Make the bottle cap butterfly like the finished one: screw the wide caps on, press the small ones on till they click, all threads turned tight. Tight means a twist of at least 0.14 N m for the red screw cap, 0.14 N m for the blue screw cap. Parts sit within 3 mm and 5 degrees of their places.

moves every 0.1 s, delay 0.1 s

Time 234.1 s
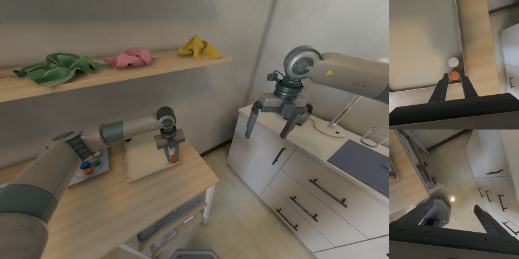C540 R569588345500600500600500500128e641534302 L471642357500600500591500542036e393584326

hold
hold
L500499499500500500464
hold
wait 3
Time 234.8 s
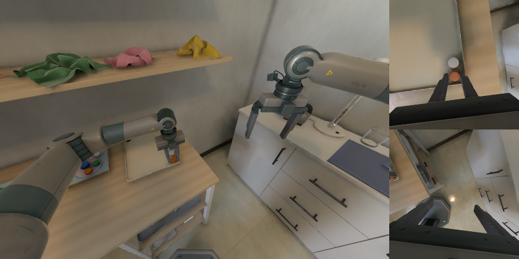C540 R569588345500600500600500500128e641534302 L471643357499600500591501543036e393585325

hold
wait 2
L499494499
L499484499
L495476498
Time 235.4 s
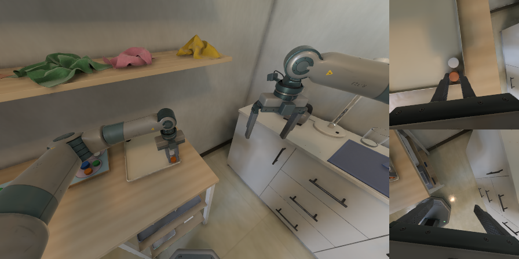C540 R569588345500600500600500500128e641534302 L471643357499600500591501542030e393585325

L487473496
L474476492
L460482488
L448489484499499500500
